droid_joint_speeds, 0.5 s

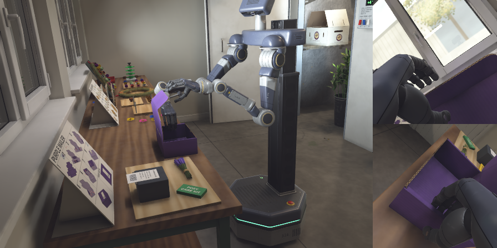R joints -8 58 -15 35 53 -83 -79, 592 34 807, 0 7 -100, -6 100 7, 28, tips 15 26 124, 21 68 125, 4 68 125, -13 68 122, -27 71 110. L joints 19 17 -21 110 9 -32 -1, 611 176 1022, 82 -9 -56, -56 5 -83, 56, tips 15 -11 125, 21 -82 125, 4 -82 125, -12 -82 121, -28 -85 109. Torso joints 529. Base. Camera 932 1650 1346, -24 -92 -30, -96 27 -7

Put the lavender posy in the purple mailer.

[0.36, -0.44, 0.10, 1.03, -0.06, -0.30, 0.45, 0.71, 0.000, 0.000, 0.000, 0.000, 0.000, 0.000, 0.000, 0.000, 0.000, 0.000, 0.000, 0.000, 0.000, 0.000, 0.000, 0.27, -0.40, 0.02, 0.47, 0.39, -0.67, -0.45, 0.43, 0.000, 0.000, 0.000, 0.000, 0.000, 0.000, 0.000, 0.000, 0.000, 0.000, 0.000, 0.000, 0.000, 0.000, 0.000, 0.000, 0.000, 0.000, 0.000]
